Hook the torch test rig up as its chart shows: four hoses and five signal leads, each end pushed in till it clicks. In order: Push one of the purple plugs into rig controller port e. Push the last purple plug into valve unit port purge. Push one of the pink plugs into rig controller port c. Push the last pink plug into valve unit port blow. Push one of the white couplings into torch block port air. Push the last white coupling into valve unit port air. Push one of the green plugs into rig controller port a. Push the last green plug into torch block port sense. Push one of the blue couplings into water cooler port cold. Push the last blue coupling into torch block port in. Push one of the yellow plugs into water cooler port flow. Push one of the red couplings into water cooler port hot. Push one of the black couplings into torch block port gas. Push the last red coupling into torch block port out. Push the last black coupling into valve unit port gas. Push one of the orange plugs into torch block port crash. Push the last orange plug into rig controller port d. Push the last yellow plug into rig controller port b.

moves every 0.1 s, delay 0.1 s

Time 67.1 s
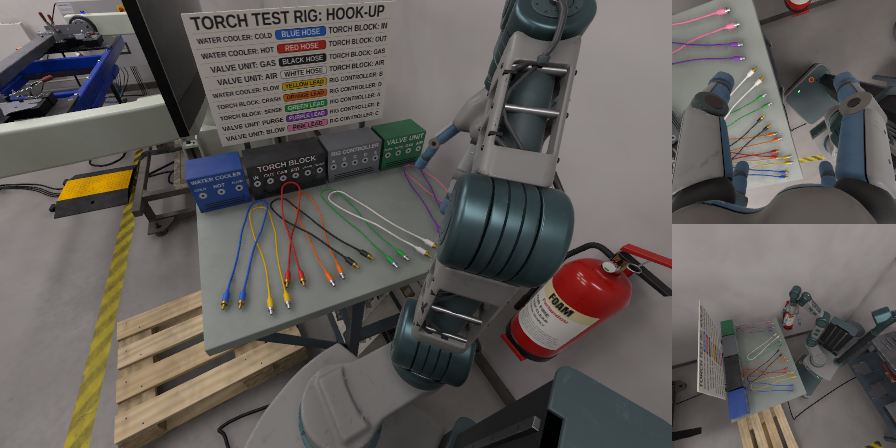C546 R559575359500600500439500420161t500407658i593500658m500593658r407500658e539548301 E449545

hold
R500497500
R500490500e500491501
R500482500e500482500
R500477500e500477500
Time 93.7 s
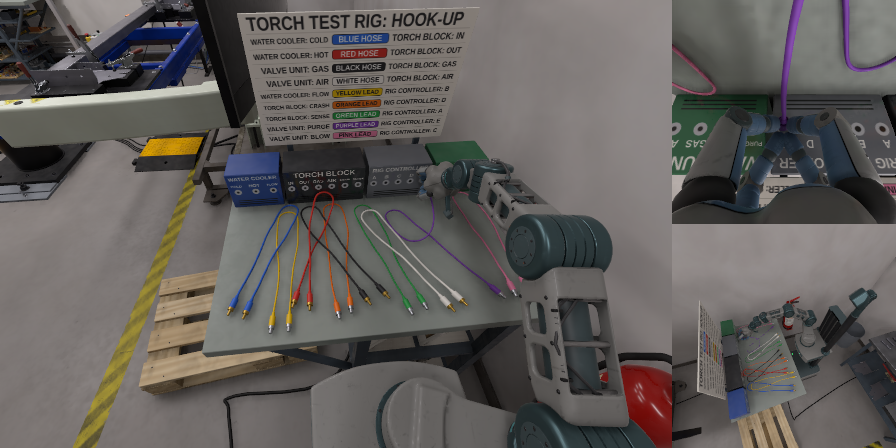C549 R571649430491571570423450541010t500481655i517500654m500509651r491500650e579581316 E494549

Rt499510495i486495492
Rt499510495i486495492m500493496
Rt499510495i486495492
Rt499510495i486495492
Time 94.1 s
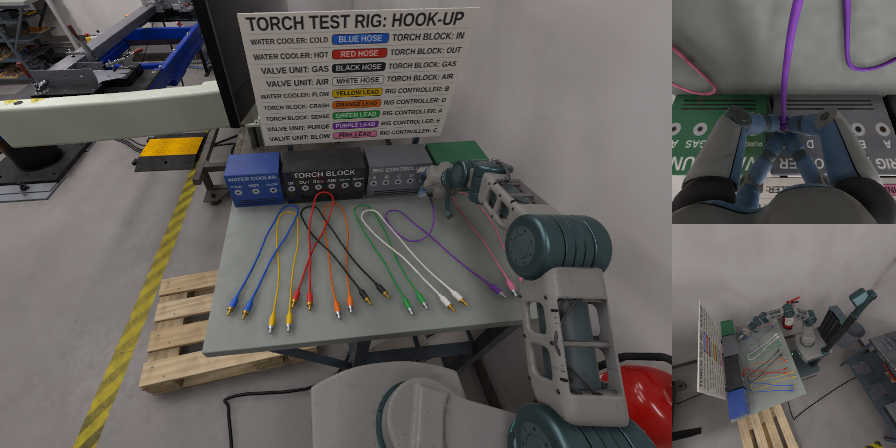C549 R571649430491571570423450541011t500480655i518500655m500510651r490500651e579581316 E494549

Rt499510495i486495492
Rt499511495i486495492
R499500501t499511495i486495492
R498500503t499511495i486495492
R498500504t499511495i486495493
R499500505t499511495i486494493
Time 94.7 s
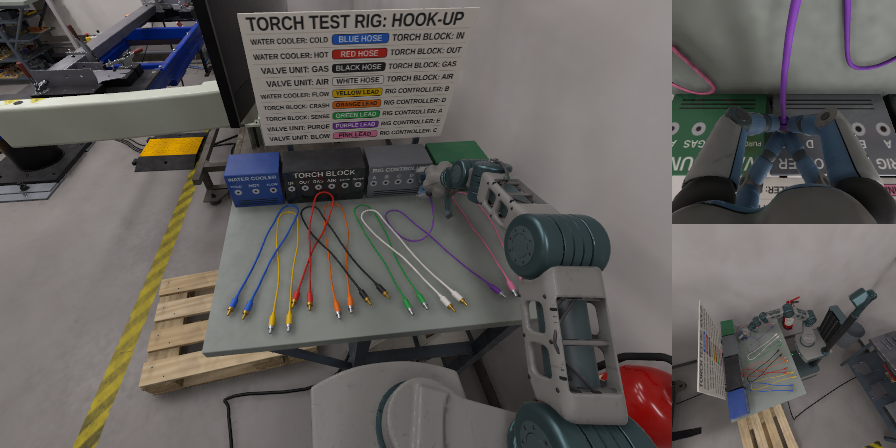C549 R571649431491571570423450541011t500480655i518500655m500510651r490500651e578581316 E494549

R499500505t499511495i486494493
R499500504t499511495i486494493
R500500503t499511494i486494492
R500500503t499511494i486494492
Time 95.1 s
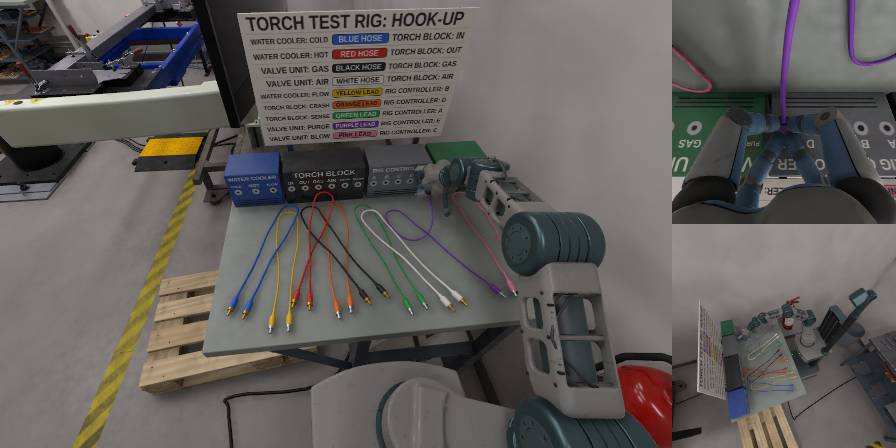C549 R570649432491571570423451541011t500480655i518500655m500510651r490500651e578582318 E494549

Rt499511494i486494492
Rt499510495i486494493
Rt499510495i486494493
Rt499510495i486494493
Rt499510495i486494493
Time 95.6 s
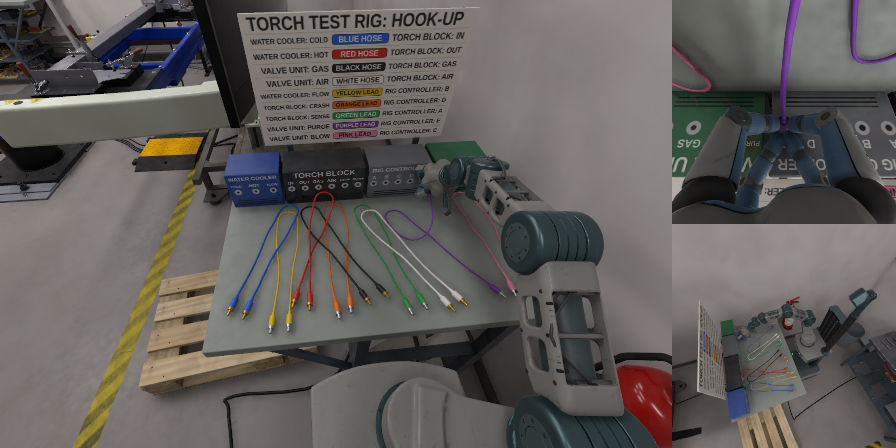C549 R570649433491571570423451541011t500481655i518500655m500510651r490500651e578582319 E494549

R499500501t499510495i486494493
R499500502t499510495i486494493
R499500503t499511495i485494493r507500496
Rt499514493i481494489m500488493r512500493
Rt499517490i476495485m500484489r516500489
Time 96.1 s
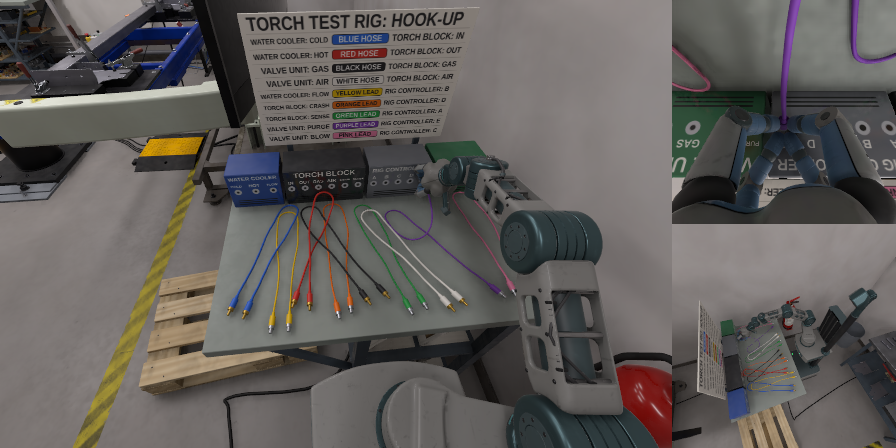C549 R570649433491572569423451541011t500481655i518500655m500510651r490500651e578582319 E494549

Rt499520488i472495482m500480486r520500486
Rt499523486i469495478m500477482r523500482
Rt499525484i465495474m500473478r526500478
R500500503t499525484i465495474
R500499504t500524485i463500472r526500479
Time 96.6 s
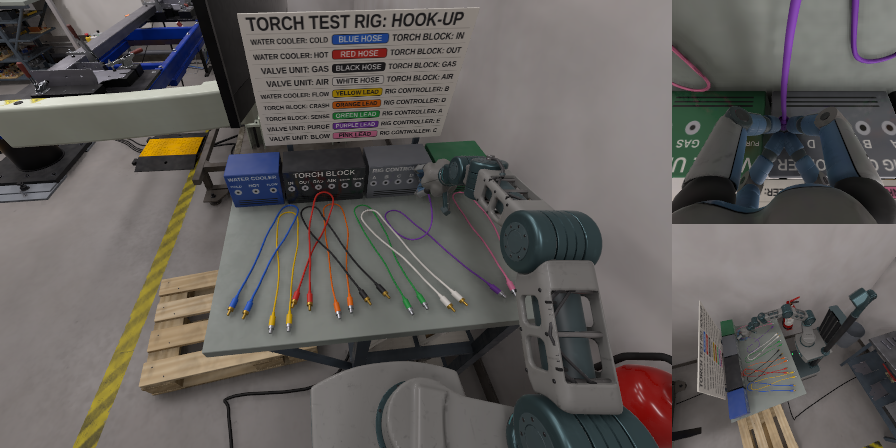C549 R570650434491572569423451541008t500482654i517500654m500509650r492500650e578582319 E494549

R499499504
hold
hold
hold
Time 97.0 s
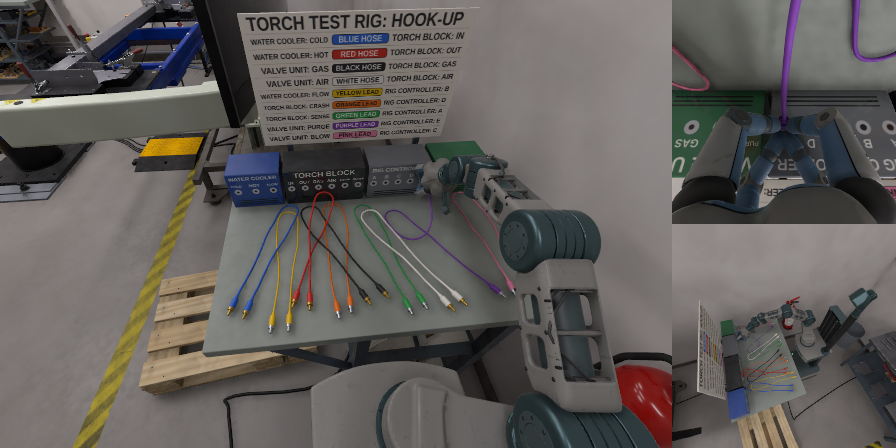C549 R570649434491572569423451541008t500482654i516500654m500509650r492500650e578583320 E494549

R500500504
R500500505
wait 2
R499500505
R499500506
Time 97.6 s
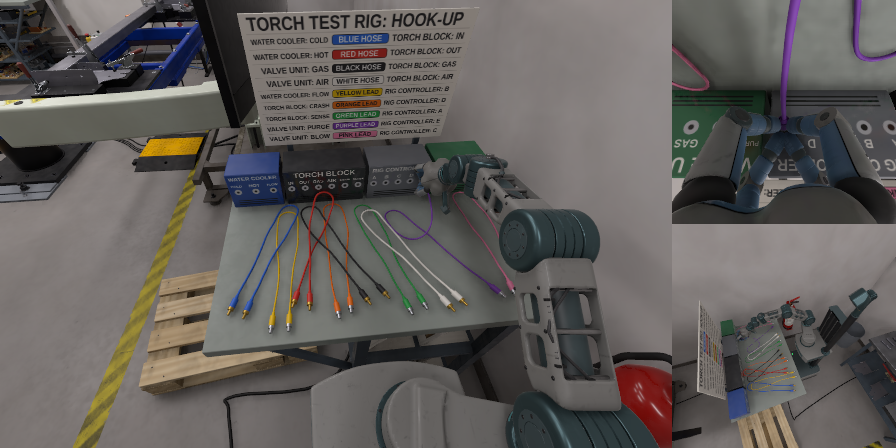C549 R570649435491572569423451541008t500482654i517500654m500509650r492500650e578583320 E494549

hold
hold
R499499507
hold
R499500507
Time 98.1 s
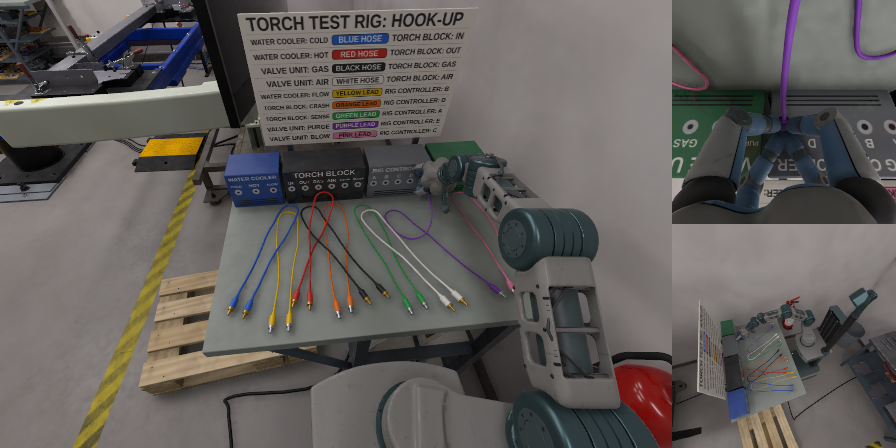C549 R570649435491572569423451542008t500482654i517500654m500509650r492500650e578583321 E494549

hold
hold
hold
R500500501t500522487i467500476m500476482r523500482
R500499499t500511495i482500490m500491495r508500495
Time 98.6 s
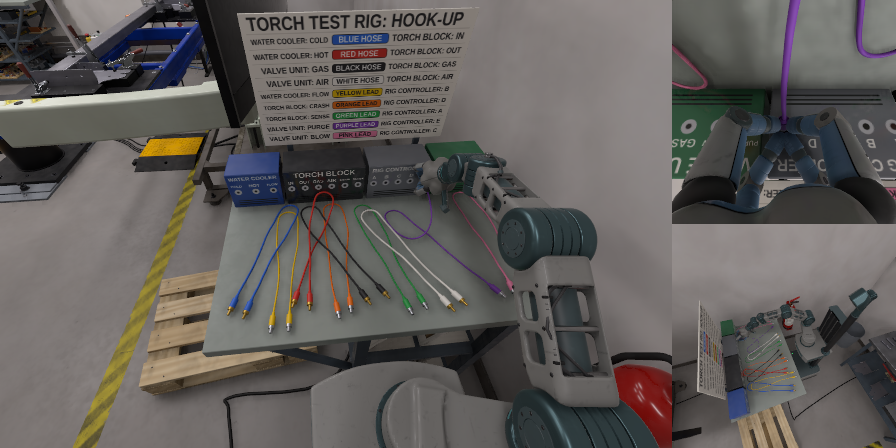C549 R570649436491572569423451542008t500482654i516500654m500509650r492500650e578583322 E494549

R500499497t500497502i502500501m500510505r489500505
R500497495t500492503i509500503m500517507r482500507
R501490491t500492503i510500503
R503481486499501500500t500493502i510500503
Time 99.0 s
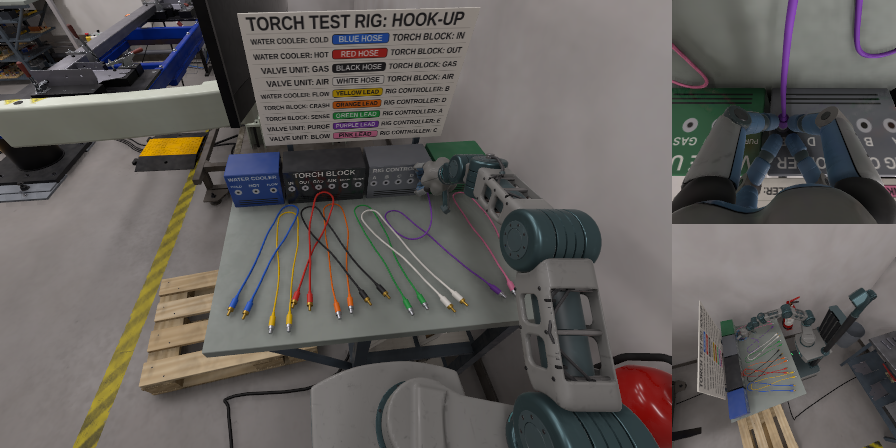C549 R570648434491571570423451541024t500476657i521500656m500519656r480500655e578582320 E494549

R508473475496505503500t500498500i504500501
R511471464492511506500t500501500e500476473
R514475460487520510500i499500499e498480475
R513483462483527512500t500501500e496484485
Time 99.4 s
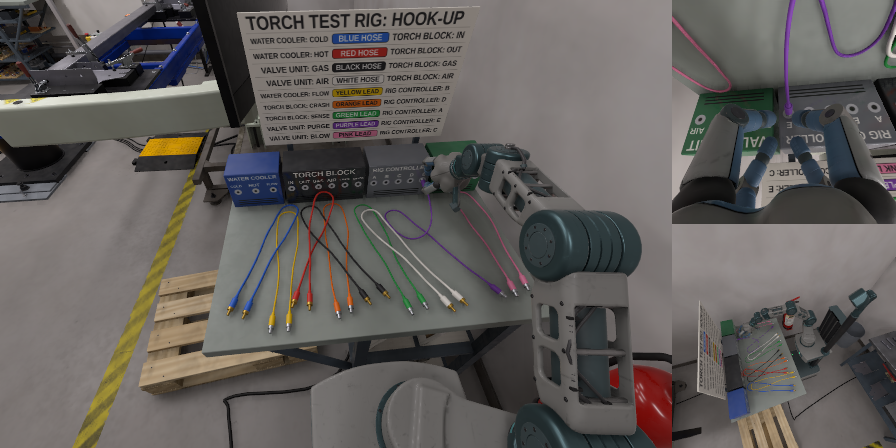C549 R574637422495576565432450553034t500473658i527500658m500526658r474500657e578573311 E494549

R513488464482531512500i499500500
R514492463483533511500
R514494463484534509500
R515496463484535507500
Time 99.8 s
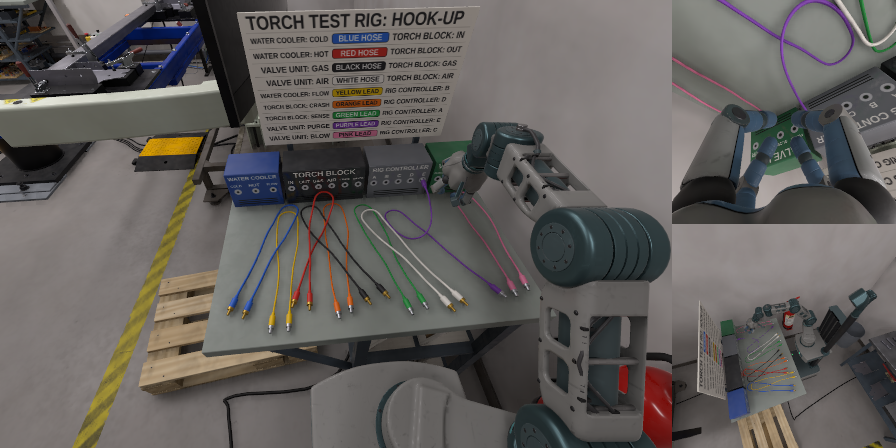C549 R581633406506589545472458587034t500474658i527500658m500526658r474500657e577567305 E494549

R514498464485536504500
R515500463485536502500
R515501462486536500500
R515503463488537498500
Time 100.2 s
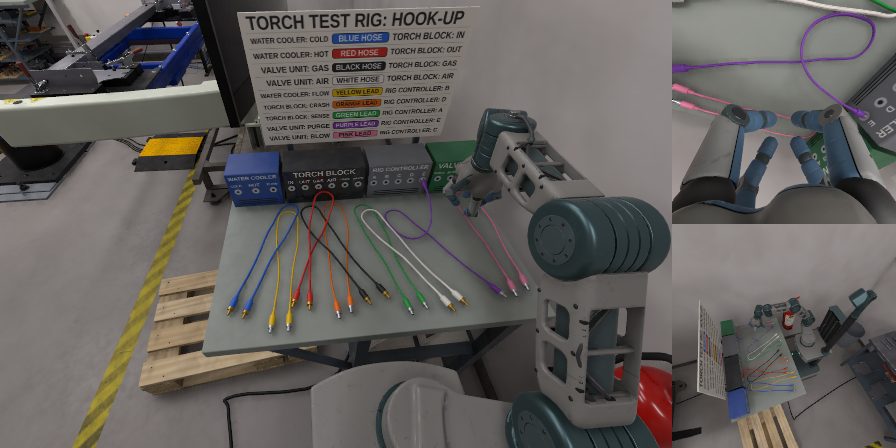C549 R588632390517597519522477595034t500474658i526500658m500526658r474500657e575564306 E494549

R514505463489538495500
R514507463489537493500
R514509464489537491500
R514510464490537489500
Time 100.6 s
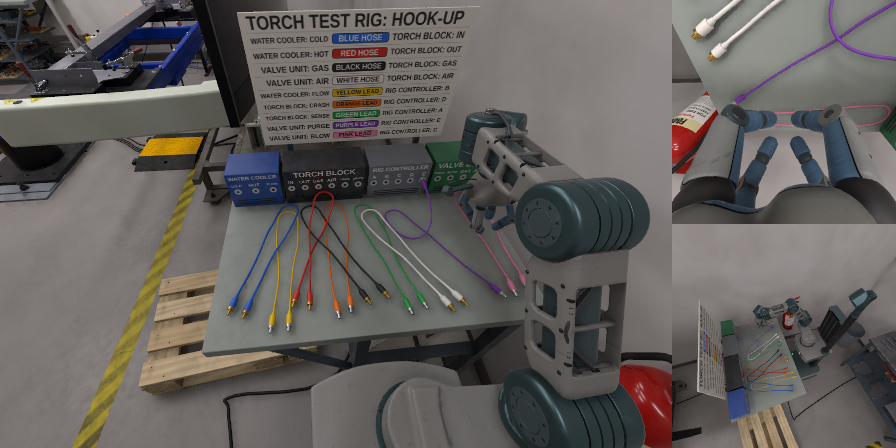C549 R595634374527596494567486573034t500474658i526500658m500526658r474500657e573562312 E494549

R514512464491536486500
R514514464491535484500e494500525
R514516465492534482500e495498523
R514519466493532480500e496502522
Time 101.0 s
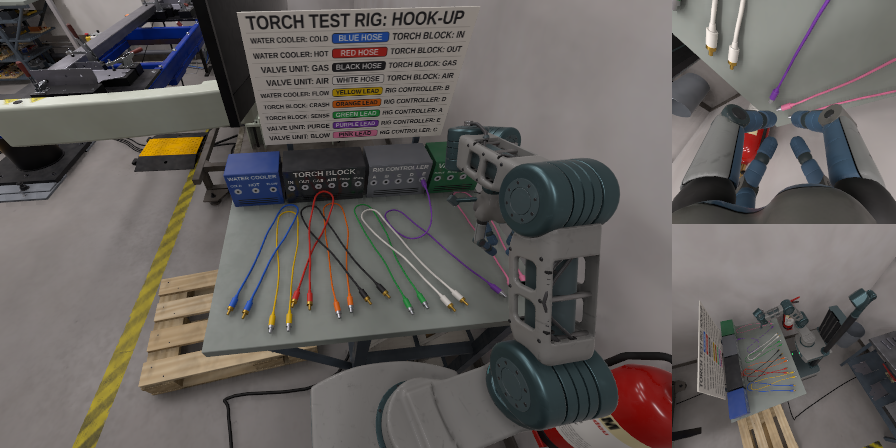C549 R601638358535588467591476533034t500474658i526500658m500526658r474500657e570562322 E494549

R514524467494528481500e500509518
R513528470495522484500e503511514
R509528479497513490500e504509507
R504523488499505496500e504506500
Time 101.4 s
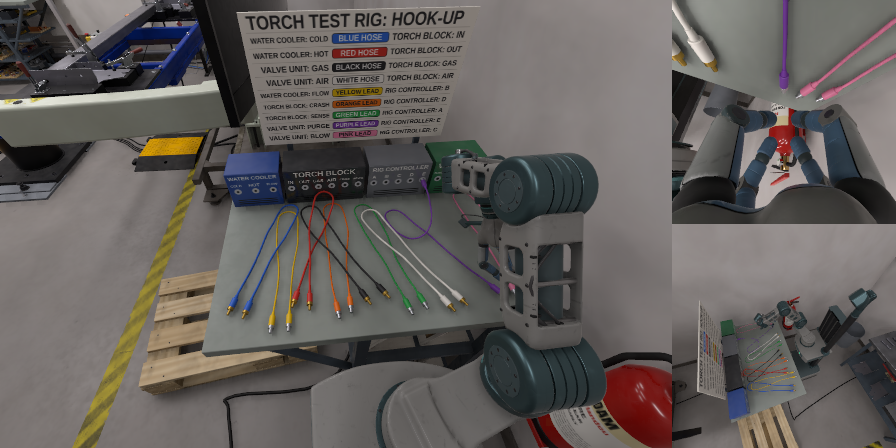C549 R608648345540575447589454502034t500474658i526500658m500526658r474500657e570565329 E494549

R501513495500501499500e502502498
hold
hold
hold
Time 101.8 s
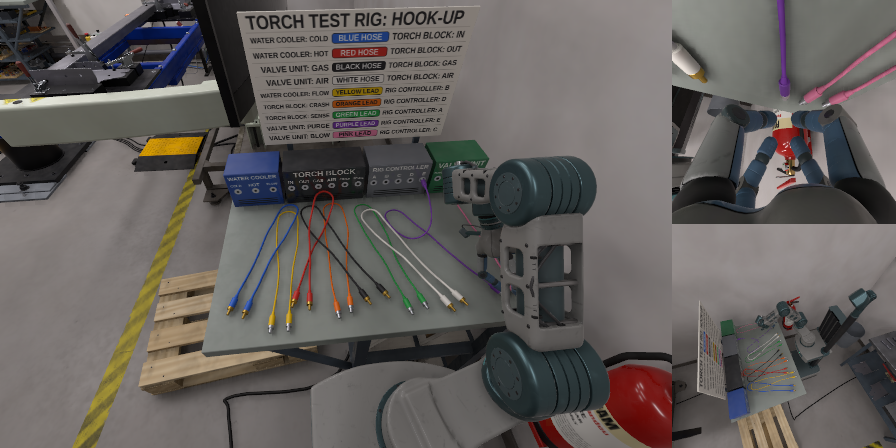C549 R608653343540574446588452500034t500474658i526500658m500526658r474500657e571566329 E494549

R500500500
hold
hold
hold
R498505504499499499500
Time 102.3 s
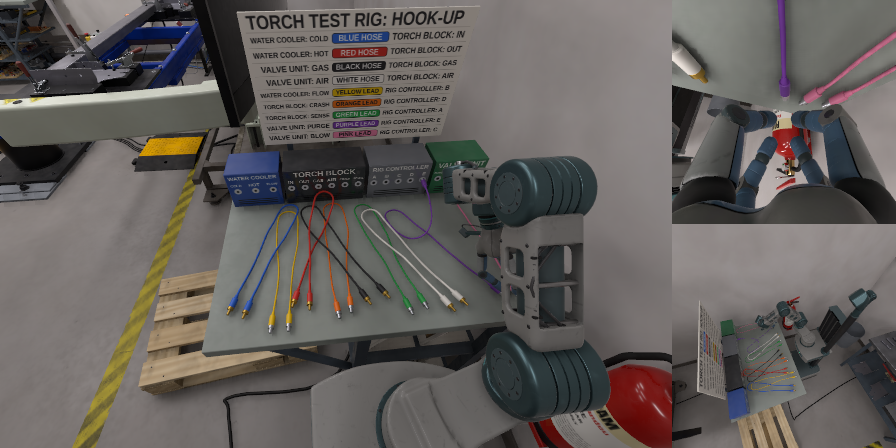C549 R608653343540574446588453500034t500474658i526500658m500526658r474500657e571566329 E494549

R495511508498498498500
R494516510497498497500
R494518508497498497500
R496518506498498498500
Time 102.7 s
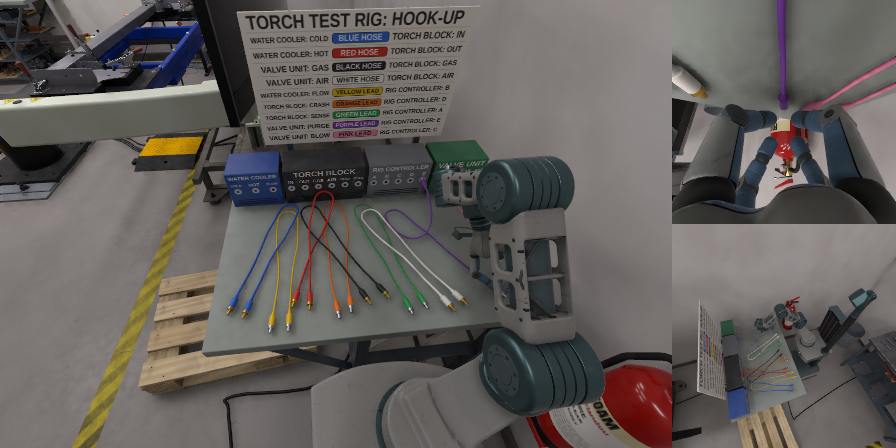C549 R606658346543571444586450504034t500474658i526500658m500526658r474500657e569570334 E494549

R498515504
R499510502
R500506500
R500504500
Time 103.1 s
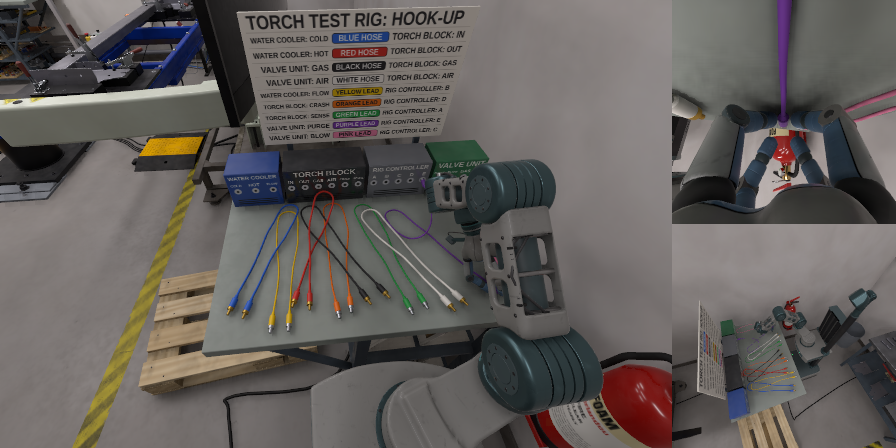C549 R605663347545569444586449506032t500475657i525500657m500526658r474500657e567574338 E494549

hold
Rt500497501i503500501
Rt500496502i504500502
Rt500495502i505500502
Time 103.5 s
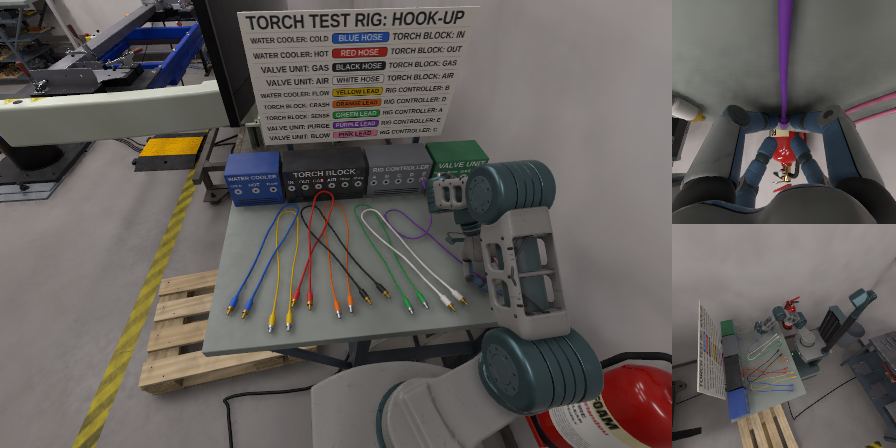C549 R605664347545570444586449505030t500477656i523500656m500526658r474500657e567574338 E494549

Rt500494502
Ri506500502
Rt500509501i491500501m500488500r511500500
R501503500
Rt500507501i493500501m500492500r509500500
Rt500507494i486500491m500487491r513500492
Rt500519486i470500478m500473479r526500480
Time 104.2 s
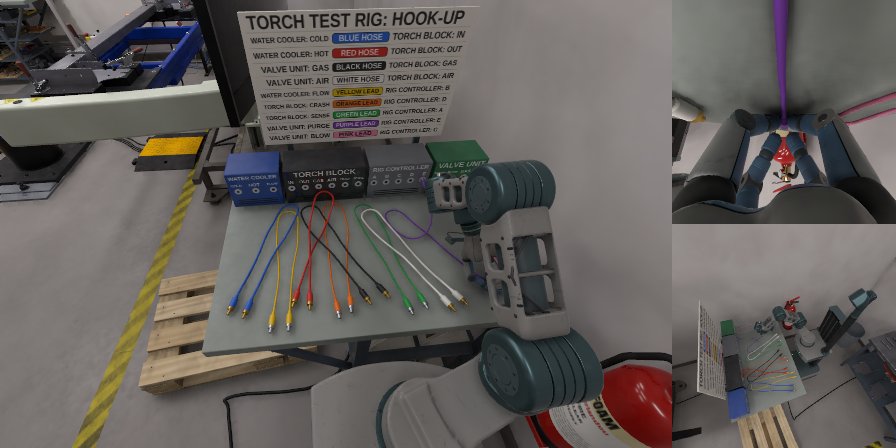C549 R605664348545570444586449505016t500481659i520500659m500516658r483500657e567574338 E494549

Rt500524482i462500470m500468473r531500474
Rt500525482i462500469m500472476r527500476
Rt500523485i465500473m500476480r524500480
Rt500517490i472500481m500482487r517500487
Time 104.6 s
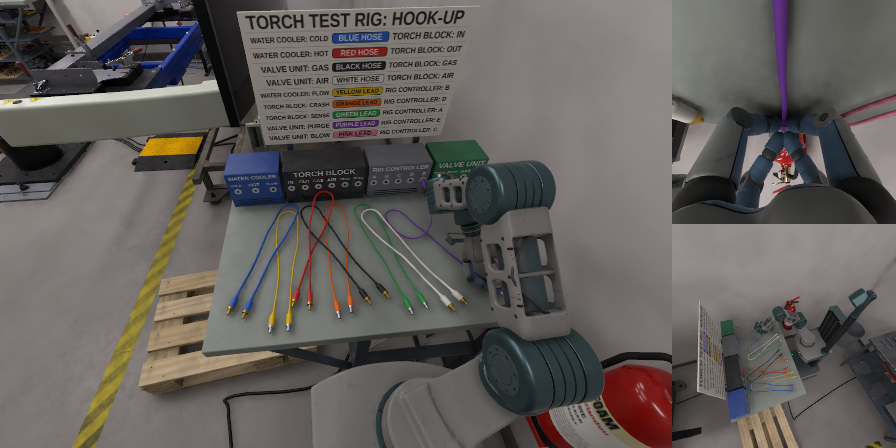C549 R606664347545570444586449506007t500482655i518500656m500508651r491500651e567574338 E494549

Rt500512494i479500487m500490493r510500493
Rt500509496i484500491m500494496r506500496
R500498500
R499490502500499501500i483500490
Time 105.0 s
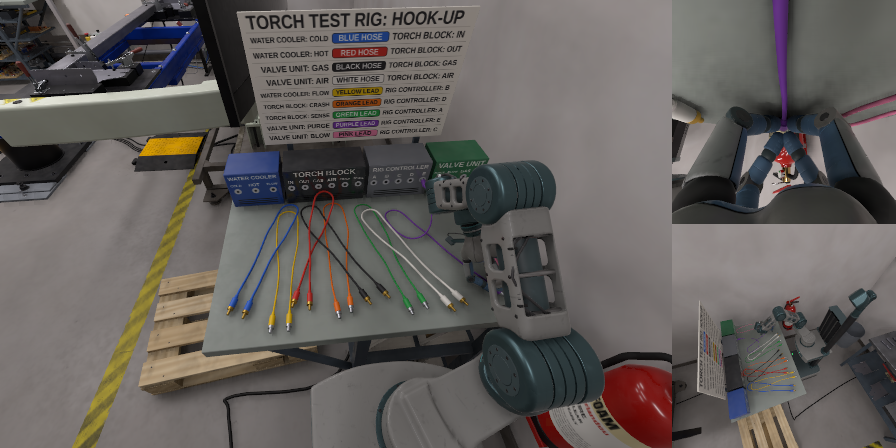C549 R606664347545570444586449505009t500481655i518500656m500509651r490500651e567574338 E494549

R498480504500497503500
R497472510501489509500
R495469517502481515500t500512494i480500489m500490494r510500494
R494470522503475518500
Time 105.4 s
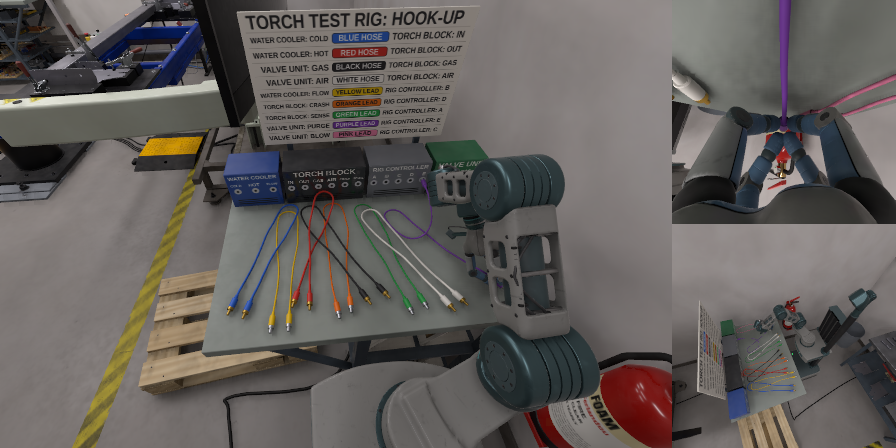C549 R605657349544573448588454512010t500481655i519500656m500509652r490500652e567569334 E494549

R493474525504471519500t500515492i476500485m500486490r514500491
R493478527505469518500t500517490i472500482m500482487r518500488
R493480529506468517500t500520488i468500478m500479484r521500484
R492483531507466515500t500522486i465500474m500476481r524500481
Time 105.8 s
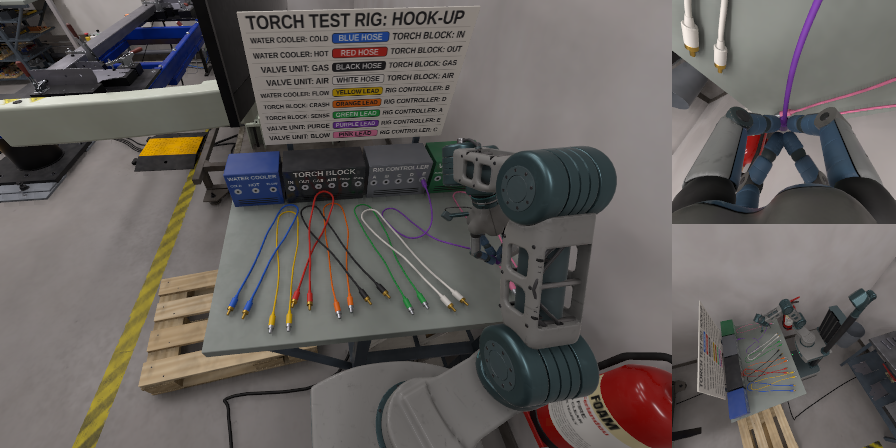C549 R602646360540587470586477546008t500481655i518500655m500509651r490500651e569558323 E494549

R492486532507466513500t500525484i462500470m500473477r527500477
R492488532508466510500m500473478r527500478e510496477
R493490533509465508500t500524485
R492492533510464506500
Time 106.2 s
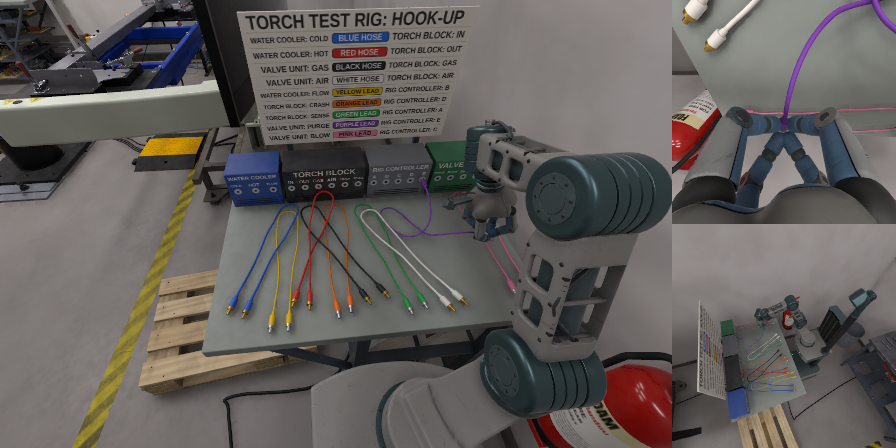C549 R598640374531595496557485581007t500482654i518500655m500508650r491500651e573554312 E494549

R492494534510465505500
R492496535511465503500
R493497535512465501500
R493499534514465498500
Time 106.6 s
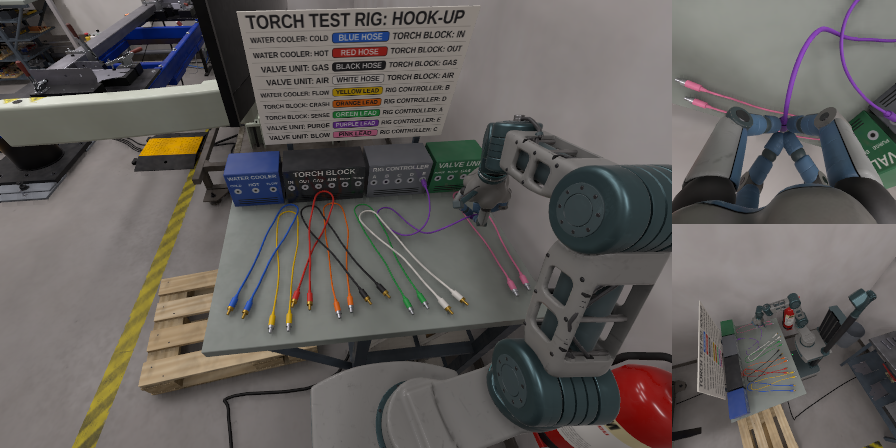C549 R594637390519596522510476596007t500482654i518500655m500508650r491500651e577553307 E494549

R493502534515466496500
R494504534515467494500
R494506535516467493500
R494509535518468491500
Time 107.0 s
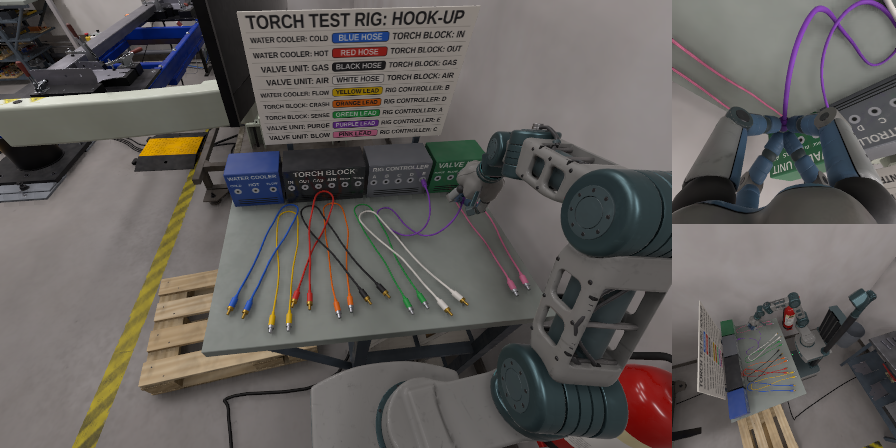C549 R590637405507588547462459583007t500482654i518500655m500508650r491500651e580554307 E494549

R494512536518471490500e512517513
R494517539515478491500
R494522541510485494500
R495521535506493497500
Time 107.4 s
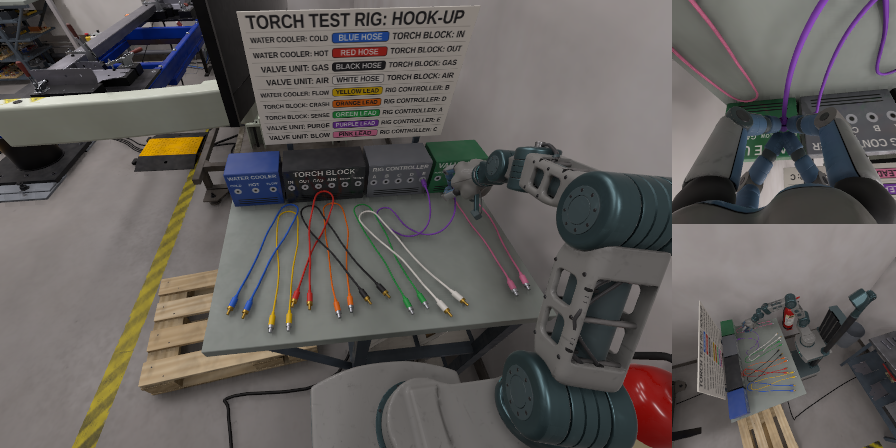C549 R586641421494574566428451548007t500482654i518500655m500508650r491500651e584561314 E494549

R497517523503498499500
R499509510
Rt500522487i464499473m500476481r524500481
Rt500517491i471499481m500482488r518500488
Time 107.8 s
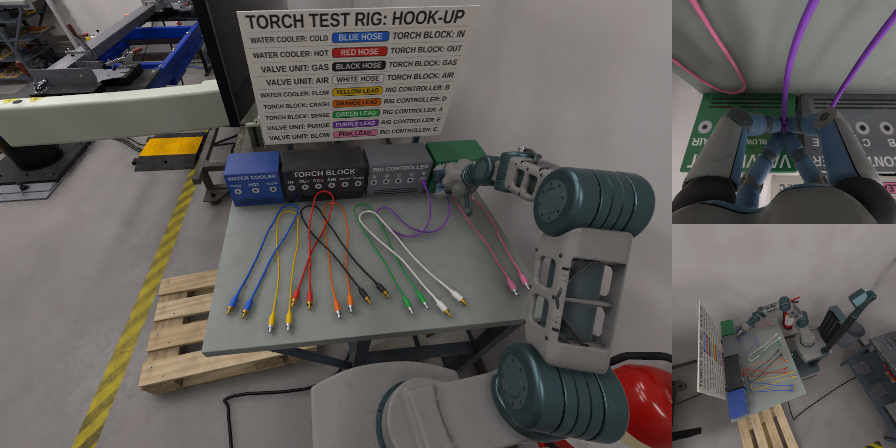C549 R584648431491571570423451540007t500482654i518500655m500508650r491500651e585567323 E494549

R500501500t500511495i478499487m500489494r511500494
Rt500508497i483499491m500494497r506500497
Rt500509496i483499490
Ri483499490m500493495
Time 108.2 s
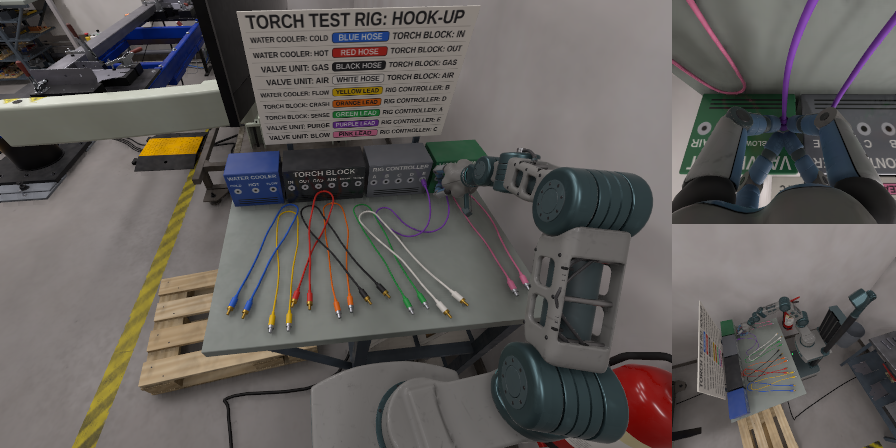C549 R584648432491571570423450541009t500481655i518500655m500509652r490500652e585567323 E494549

hold
hold
hold
hold
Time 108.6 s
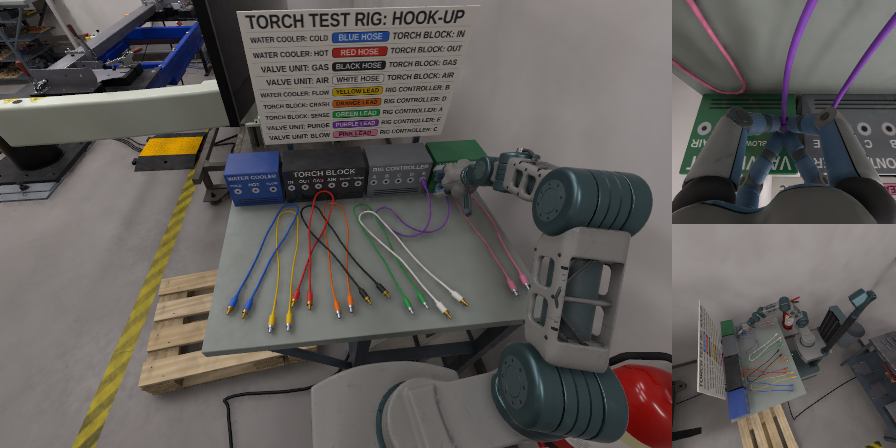C549 R584648432491571570423450541010t500481656i518500655m500509651r490500652e585567323 E494549

R500501501499500500500
R500501503i483499490
R499501505i483499490
R499500505i483499490
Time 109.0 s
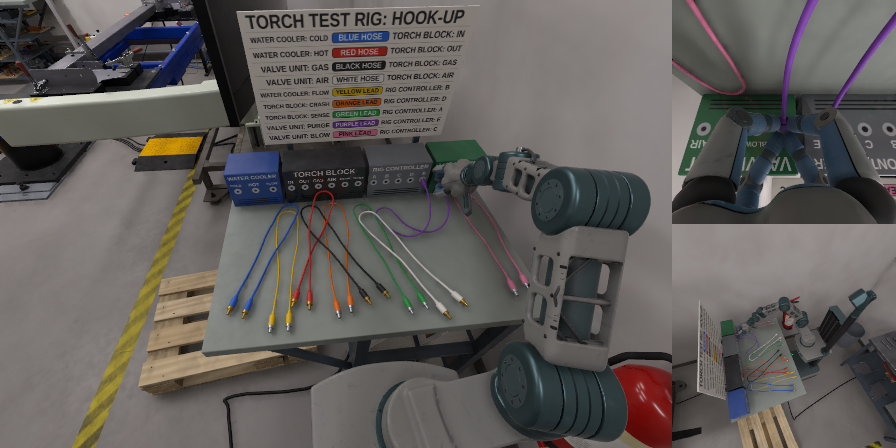C549 R584648432491572569423451541010t500481656i518500655m500509651r490500652e585567324 E494549

R499500504i483499490
R499500504i483499490
R500500503i483498490
R500499503i483498490
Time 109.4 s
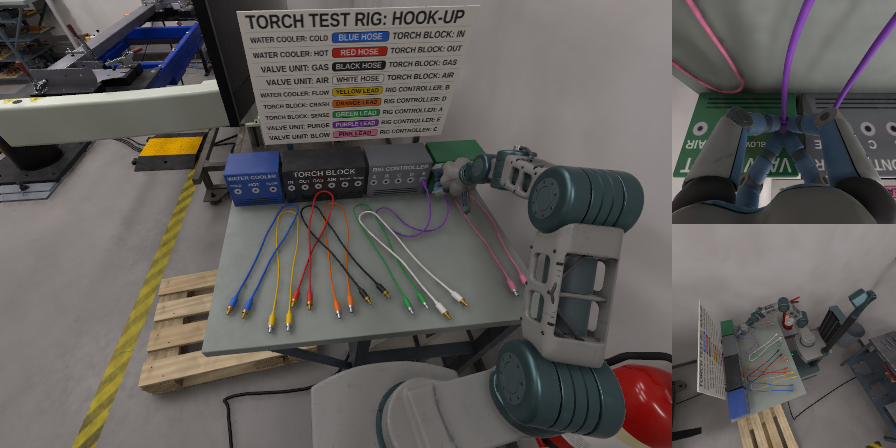C549 R584649434491572569423451541010t500481656i518500655m500509651r490500652e585568326 E494549

Rt500513493i478498487m500488492r512500492
Rt500516491i474498484m500484489r516500489
R500500502t500519489i470498480m500480486r520500486
Rt500521488i467498477m500477483r523500483
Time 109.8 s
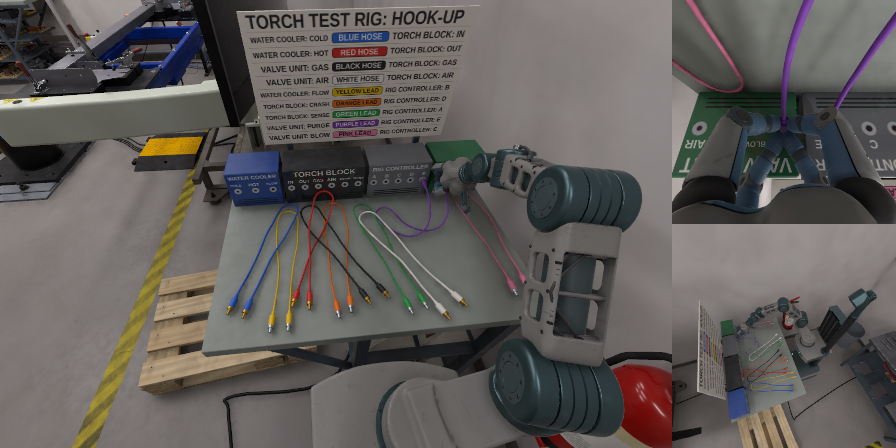C549 R584649434491572569423451541009t500481655i518500655m500509651r490500651e585568326 E494549

Rt500523485i464499472m500474479r526500479
Rt500525485i462499471m500473478r527500478
R500499503t500525484
R500499504
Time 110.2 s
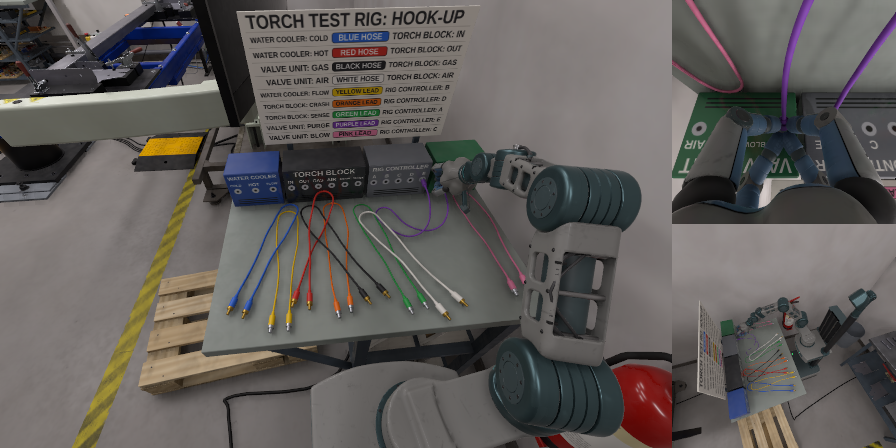C549 R584649435491572569423451541007t500482655i517500655m500507650r491500651e585568326 E494549

R499499505
R499500505
R499499506
R499499507
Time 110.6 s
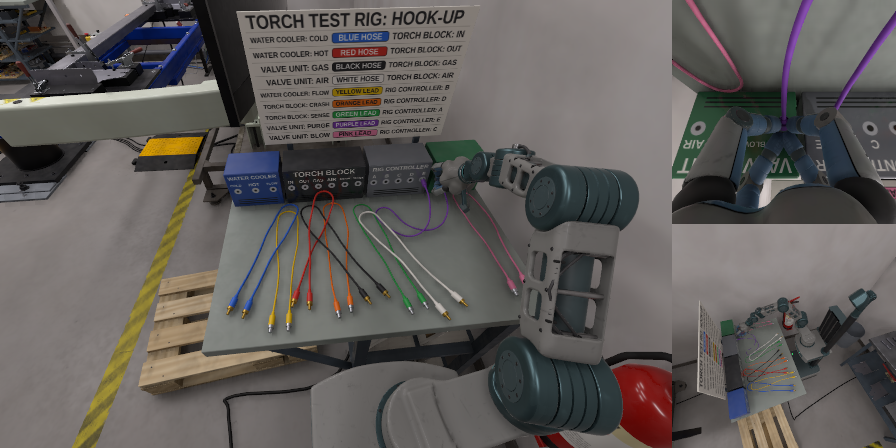C549 R584649435491572569423451542006t500482654i517500655m500507650r491500651e584568327 E494549

R499499507
R499500508
R499500508
R499500509
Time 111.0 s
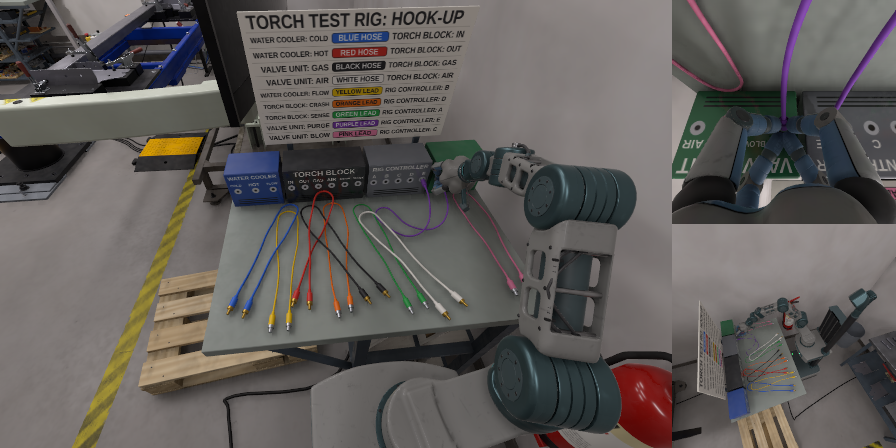C549 R584649436491572568423451542006t500482654i517500655m500507650r491500651e584569328 E494549

hold
hold
hold
hold
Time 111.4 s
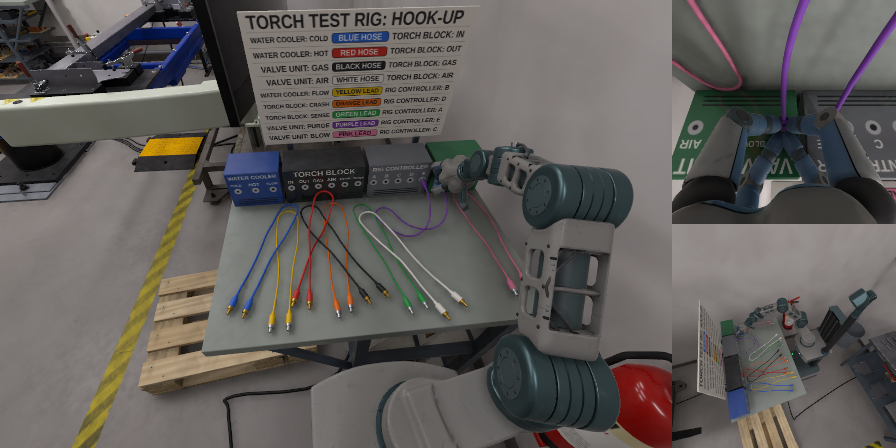C549 R584649437491572568423451542006t500482654i517500655m500507650r491500651e584569329 E494549

hold
hold
Re501508498
Re502515495
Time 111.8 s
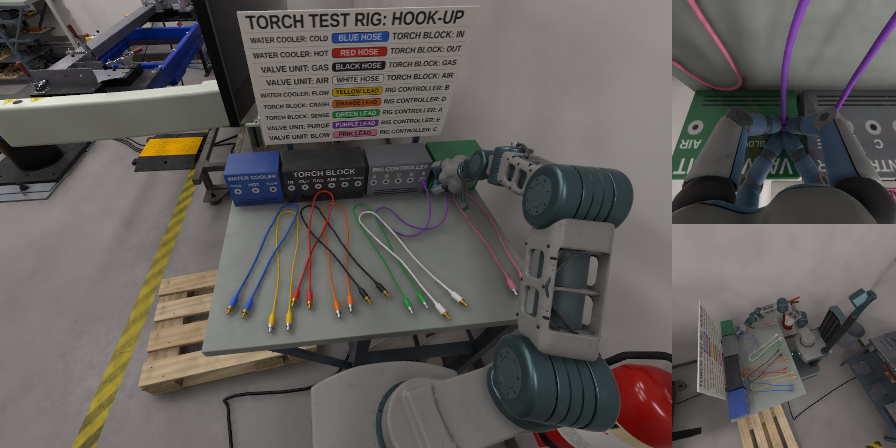C549 R584649437491572568423451542006t500482654i517500654m500507650r491500651e584569329 E494549

Re502518495
Re502521495
Re501521493
hold
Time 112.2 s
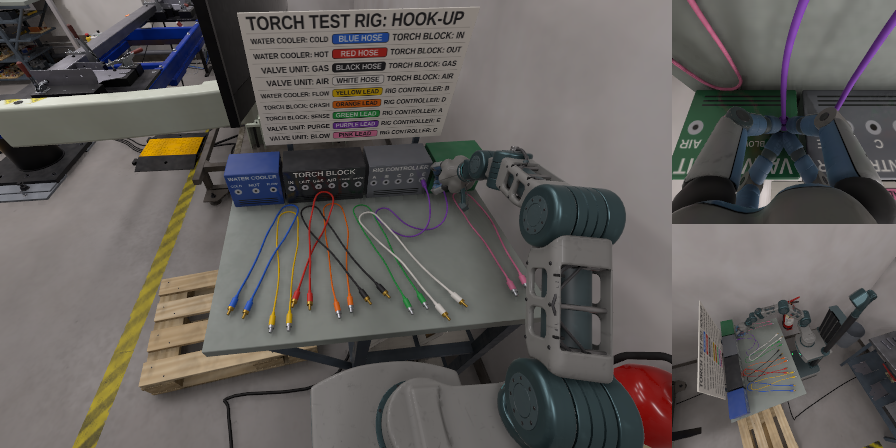C549 R584649437491573568423451542006t500482654i516500654m500507650r491500651e585576326 E494549

R499499504t500523486i465500474m500476480r525500480e501520495
R499499501t500513493i478500486m500488491r513500491
R500499498t500499500i499500499m500508503r494500502
R500499497t500492503i509500503m500518507r484500506
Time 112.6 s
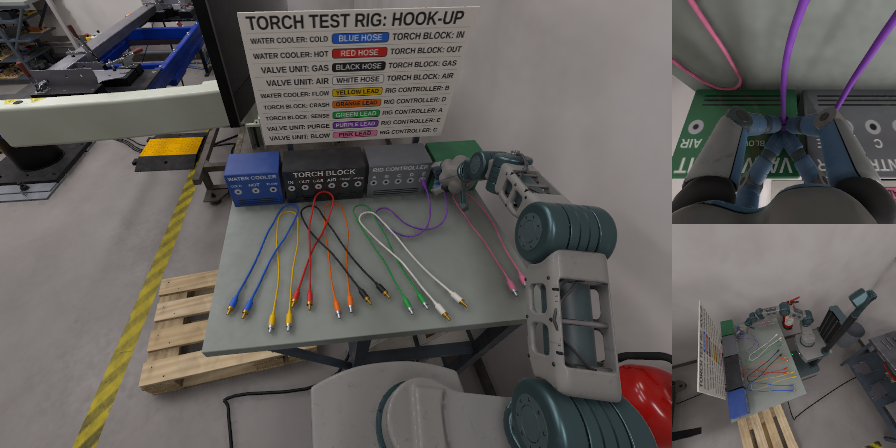C549 R584649437491572569423451542008t500482655i517500654m500508651r490500651e585582323 E494549

R500496494t500492503i511500503r484500506
R502488490t500493502i511500503
R504478483499497498500i506500502r495500502
R507472472496492493500t500499500i501500501
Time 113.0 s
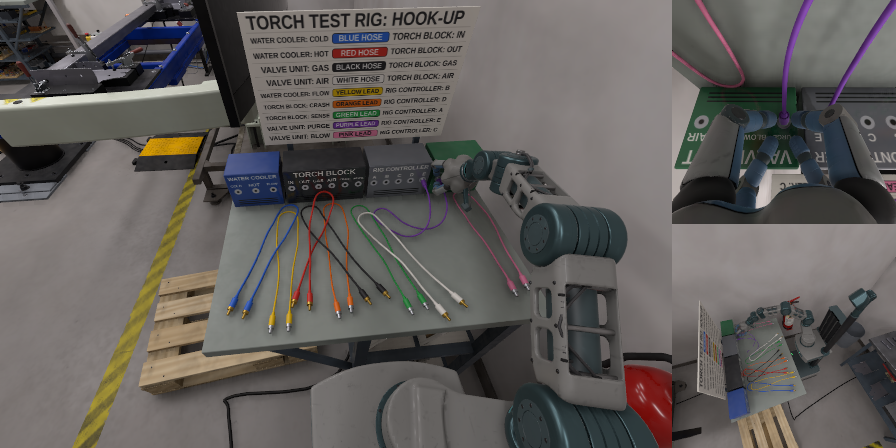C549 R584645433491572569423451541033t500473658i527500657m500524657r475500657e585580320 E494549

R511472465493487487500t500501500i498500500
R511478466489480482500m500501500
R510486469486474480500e505490494
R510491471484471480500t500501500e504496500
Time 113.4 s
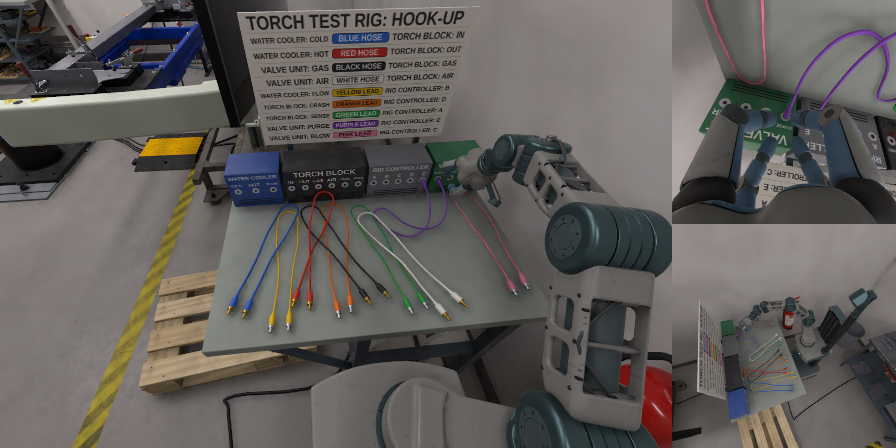C549 R589635420492580559407473525034t500473658i527500658m500526657r474500658e587571311 E494549

R512492471484470480500
R511493471484468482500
R511495471484467485500
R511497470484467487500
